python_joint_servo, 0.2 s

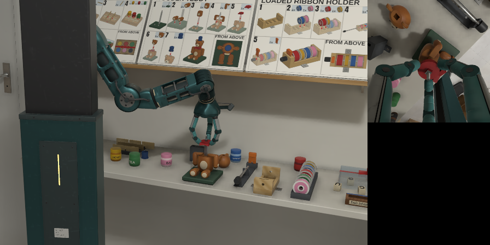R joints 89 25 87 40 -98 114, 161 -447 141, 2 -1 -100, -98 21 -2, 38, tips 0 -27 152, 24 14 152, -23 13 152. Torso joints 726. Base. Camera -1573 -461 641, 97 6 -24, 6 -100 2
arm.servo_j([1.555, 0.430, 1.522, 0.704, -1.710, 1.993])
arm.gripper.move(0.038)
arm.move_thumb(0.000, -0.027, 0.152)
arm.move_index(0.024, 0.014, 0.152)
arm.move_middle(-0.023, 0.013, 0.152)
torso.move(0.726)
base.move(0.000, 0.000, 0.000)

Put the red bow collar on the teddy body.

arm.servo_j([1.555, 0.417, 1.474, 0.699, -1.663, 1.953])
arm.gripper.move(0.023)
arm.move_thumb(0.000, -0.022, 0.150)
arm.move_index(0.018, 0.009, 0.150)
arm.move_middle(-0.016, 0.010, 0.150)
